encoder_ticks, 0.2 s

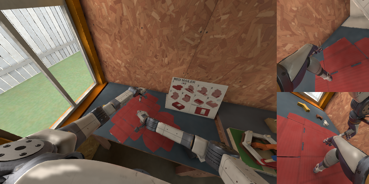R joints 42 13 -87 83 9 -40 50, 485 112 28, 13 12 -98, 72 67 17, 96, tips 15 -12 123, 21 106 124, 4 106 125, -13 107 122, -28 104 102. L joints 41 15 -41 52 31 -35 6, 726 151 57, 16 -4 -99, -94 28 -17, 96, tips 15 12 123, 21 -106 124, 4 -106 125, -13 -107 122, -28 -104 102. Torso joints 835. Camera 128 23 748, 67 20 -72, 28 -96 0
2524,2201,1062,2993,2145,1592,2622,96,15,-12,123,21,106,124,4,106,125,-13,107,122,-28,104,102,2520,2219,1581,2639,2403,1653,2117,96,15,12,123,21,-106,124,4,-106,125,-13,-107,122,-28,-104,102,835

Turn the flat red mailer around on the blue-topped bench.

2520,2197,1062,2983,2140,1599,2622,96,15,-12,123,21,106,124,4,106,125,-13,107,122,-28,104,102,2525,2195,1577,2568,2418,1708,2090,96,15,12,123,21,-106,124,4,-106,125,-13,-107,122,-28,-104,102,835
